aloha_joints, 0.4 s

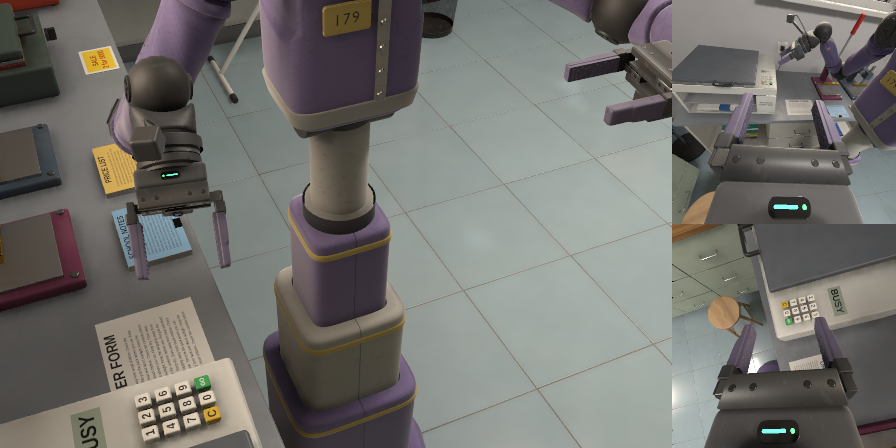R joints -4 29 26 137 -151 88 13, 335 -308 357, 76 -14 -64, -18 -98 0, 68. L joints 60 39 -38 68 -40 87 -72, 396 102 486, -14 -99 -7, -99 14 1, 68. Torso joints 605. Camera 877 -376 879, -68 29 -67, 39 92 0
[1.052, 0.689, -0.658, 1.188, -0.699, 1.522, -1.252, 1.00, -0.072, 0.512, 0.448, 2.394, -2.628, 1.536, 0.224, 1.00, 0.605]

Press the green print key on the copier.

done
